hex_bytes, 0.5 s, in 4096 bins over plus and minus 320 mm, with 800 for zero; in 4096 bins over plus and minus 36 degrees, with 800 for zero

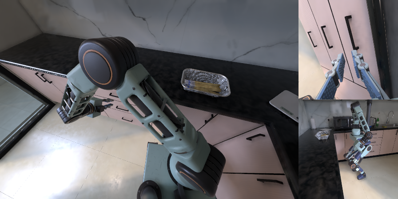R -268 568 382, 22 71 67, 21 -70 68, 21. Base. Camera 1349, 0 81 58, 100 0 0

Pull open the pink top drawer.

88782B82E800800800D94800800800
